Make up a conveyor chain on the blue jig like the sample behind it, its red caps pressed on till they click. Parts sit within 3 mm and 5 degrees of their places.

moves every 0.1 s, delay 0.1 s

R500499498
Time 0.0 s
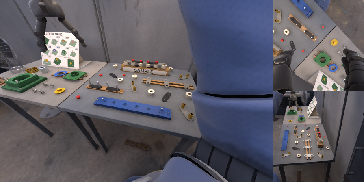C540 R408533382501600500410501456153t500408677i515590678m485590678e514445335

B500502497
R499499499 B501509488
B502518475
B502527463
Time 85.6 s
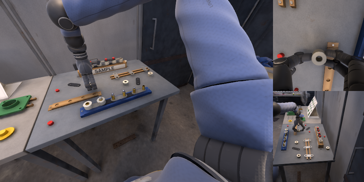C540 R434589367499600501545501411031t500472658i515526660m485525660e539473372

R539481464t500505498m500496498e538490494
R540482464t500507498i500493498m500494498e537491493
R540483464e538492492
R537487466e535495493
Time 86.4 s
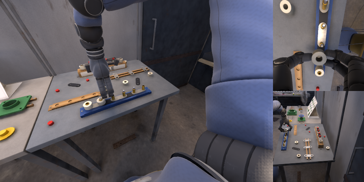C540 R464578341499600501545501411030t500473658i515526660m485524660e569466366

hold
hold
hold
R504500502500500499500
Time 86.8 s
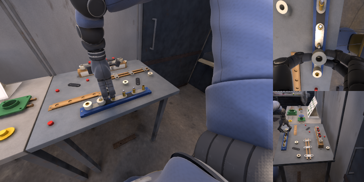C540 R465579340499600500545500411030t500473658i515526660m485524660e570466366

R508502504499500498500
R510506505499500497500
R509510505
R505513502500500499500i500492497
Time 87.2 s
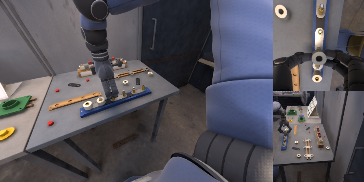C540 R469581343502600499545498411030t500473658i515526660m485524660e571467367

R501515499
R499515499e495507506
R499515499e496507506
R500514499e497508506
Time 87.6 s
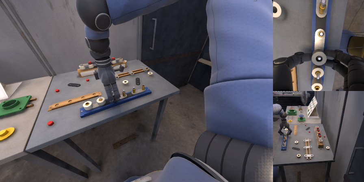C540 R470588343503600499545498411030t500473658i515526660m485524660e570470370

R500511499
R499505499
R499501499
hold
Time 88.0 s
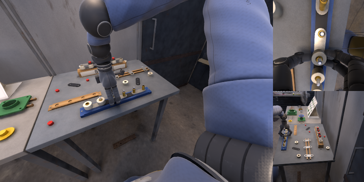C540 R470592343503600499545498411030t500473658i515526660m485524660e569472371

hold
Rt500503499i500496498m500497499
Rt500499500i500499500m500499500
Rt500498500i500501500m500501500
Rt500497500i500503500m500503500
Rt500496500i500504500m500504500
Rt500495500i500506500m500508500
Ri500505500
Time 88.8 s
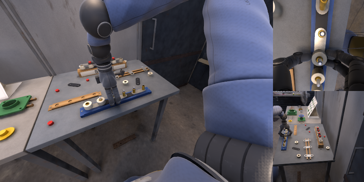C540 R470592343503600499545498411037t500469658i515529660m485527660e569472372

Ri500503500m500504500
hold
hold
R500495499
R500487498
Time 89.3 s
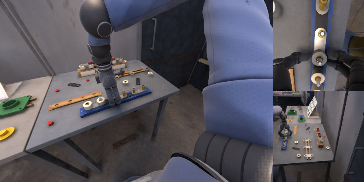C540 R470592343503600499545498411045t500466658i515533660m485532660e569472372

R500478500
R501470502
R504471513e516491489
R508479529e521497493
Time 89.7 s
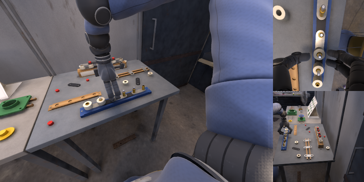C540 R470582344502600499545498411045t500466658i515533660m485532660e572469369

R512491542500500500500e522498493
R513501548501500501500e520496492
R513508548e517503498
R513513548502500501500e515513506
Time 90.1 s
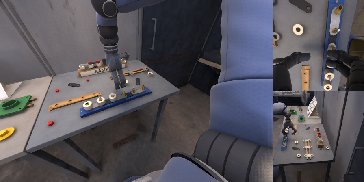C540 R475580363501600499545498411045t500466658i515533660m485532660e581467365

R513517544e513517510
R512518541e510516511
R509516532501500501500e507513509
R505512521e505511507
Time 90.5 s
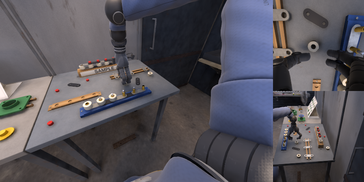C540 R480587382500600499545499411045t500466658i515533660m485532660e586473368

R503508511
R501503504
hold
hold
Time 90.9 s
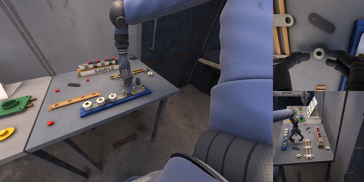C540 R482590387500600499545499411045t500466658i515533660m485532660e588476369

R499504498501500500500
R499509498
R499514499501500499500
R499516499
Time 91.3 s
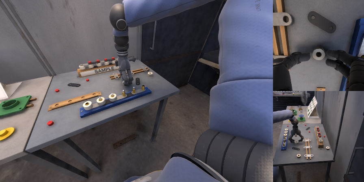C540 R482593387500600500545500411045t500466658i515533660m485532660e587477370

R500513498
R500507499
R500503499
hold
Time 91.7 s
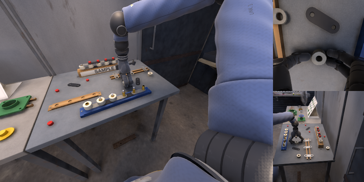C540 R482598387500600501545500411045t500466658i515533660m485532660e586479373

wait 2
Rt500503500i500495500m500495500
hold
Rt500504500
Rt500505500i500495500m500495500
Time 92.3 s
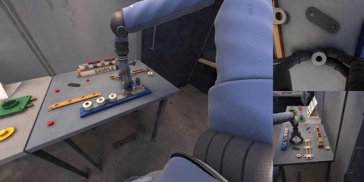C540 R482599387500600501545500411040t500468658i515530660m485529660e586480373

Ri500495500m500495500
Ri500495500
Rt500498500i500501500m500495500
Rt500500499i500499500m500499500
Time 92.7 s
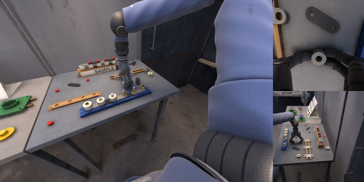C540 R482599387500600501545500411032t500471658i515526660m485525660e586480373

Rt500504499i500497499m500498499
Rt500507498i500494498m500497498
R499495498t500505498i500496498m500498498
R499488496t500506498i500495498m500496498e503495496
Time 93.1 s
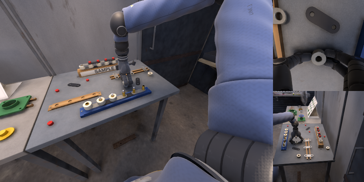C540 R482599387500600501545500411031t500471658i515525660m485524660e586480373

R499481489e504491492
R498475479t500505499e505488490
R497471468e505486488
R497471460i500494498e505485487
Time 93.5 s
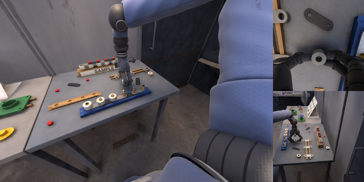C540 R481591382500600501545501411030t500472658i515525660m485524660e587475369

R497473455t500506498m500494498e504485487
R496476453t500507497i500493498e502486488
R496483453499500500500e501489490
R496490457m500494498e499492493
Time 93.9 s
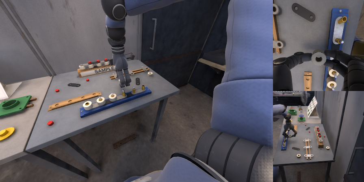C540 R480580364500600502545501411030t500472658i515525660m485524660e588468363

R497496464e497495497
R497501474e497499500
R498502484
hold
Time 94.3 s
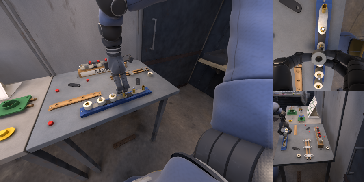C540 R479578349500600501545501411030t500472658i515525660m485524660e586464361

hold
R499499499
hold
R502500500
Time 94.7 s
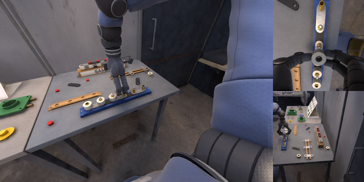C540 R479579348500600501545500411030t500472658i515525660m485524660e586464361

R507500502499500500500
R510503504
R510507504499500499500
R507512503
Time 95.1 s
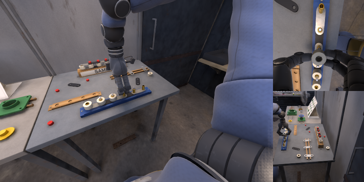C540 R482580349500600499545500411030t500472658i515525660m485524660e589466361

R503514501
R500515499
R499515498e497506507
R500514498e498506506
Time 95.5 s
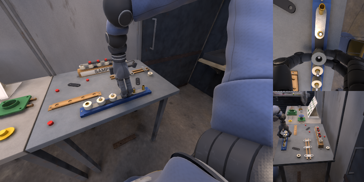C540 R484586350501600499545498411030t500472658i515525660m485524660e589470364

R500513499e499507507
R500509499
hold
hold
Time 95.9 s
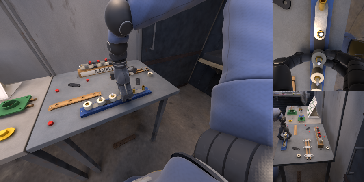C540 R484592350501600499545498411029t500472657i515525660m485523660e587472367

hold
Rt500503500i500496499m500497499
Rt500500499i500499500m500499500
Rt500498500i500501500m500502500
Rt500497500i500503500m500503500
Rt500496500i500504500m500505500
Rt500494502i500507500m500508500
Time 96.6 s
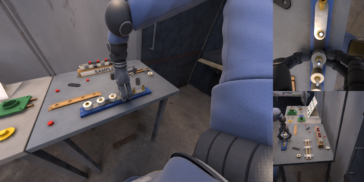C540 R484592350501600499545498411034t500470658i515527660m485525660e587472367

Rt500496501
Rt500499501
R499495499
R499487499
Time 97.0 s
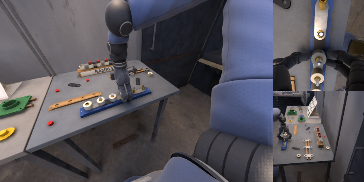C540 R484592350501600499545498411045t500466659i515533660m485532660e587472367

R500476500500501500500
R500467503500502500500e512489486
R498464514500505500500e511490486
R496466530500511500500e508494491
